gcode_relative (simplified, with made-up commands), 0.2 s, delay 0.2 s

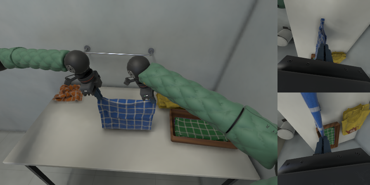R 732 -150 291, 28 -24 -93, 90 41 17, 3. L 625 88 292, 23 -12 -97, 90 41 17, 3. Base. Camera 265 -315 745, 68 36 -64, 48 -88 2

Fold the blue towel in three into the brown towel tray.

T1 G91 G1 X14.1 Y-27.1 Z21.2 A0.1 B-0.4 C0.0 S5.4
T2 G91 G1 X15.5 Y-26.8 Z21.3 A0.0 B-0.6 C-0.3 S5.9
